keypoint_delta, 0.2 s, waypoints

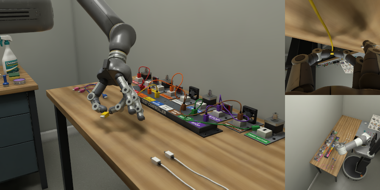R -110 318 794, -13 76 -63, 91 -15 -37, 8, tips 0 -18 158, 30 100 174, 0 14 160, -30 98 175. Base. Camera 378, 0 31 95, 100 1 0

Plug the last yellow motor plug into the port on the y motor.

R516483510491506513471506511t500506496i500497501m500491495r500497501 B500500500
